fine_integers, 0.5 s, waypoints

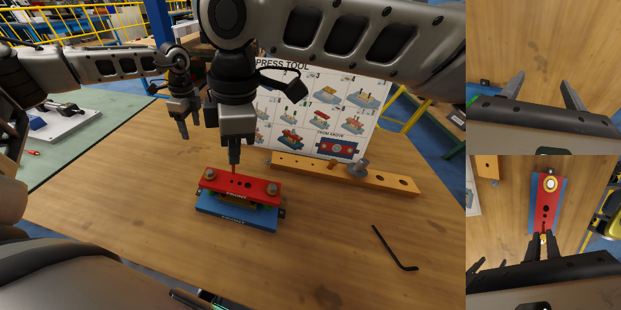R 320 95 189, 0 0 -100, -91 -42 0, 12. L 479 299 93, -1 -1 -100, 100 5 -1, 72. Base. Head 19 46. Camera 116 26 409, 66 22 -72, 32 -95 0
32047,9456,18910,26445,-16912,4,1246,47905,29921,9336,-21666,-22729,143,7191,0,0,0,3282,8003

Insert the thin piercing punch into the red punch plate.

31652,9867,17114,26475,-16930,-60,43,48072,30050,9305,-21695,-22761,31,7191,1,-4,-2,3298,7994
